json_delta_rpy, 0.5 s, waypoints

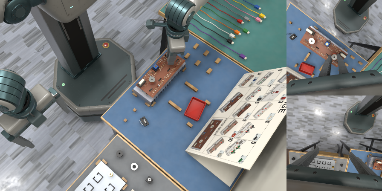R 420 -431 208, 0 0 -100, 0 100 0, 128. L 520 52 97, 0 0 -100, -71 70 0, 23. Base. Camera 767 -410 920, -25 31 -92, 76 65 0

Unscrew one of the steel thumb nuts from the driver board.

{"right": {"position": {"x": 0.6, "y": -0.4, "z": -0.1}, "rotation": {"roll": 0.0, "pitch": -0.1, "yaw": 0.0}}, "left": {"position": {"x": 0.1, "y": -0.5, "z": -0.5}, "rotation": {"roll": 0.2, "pitch": -0.1, "yaw": 32.2}, "grip": 0.30}, "base": {"forward": -0.1, "left": 0.1, "turn_left": 0.0}}
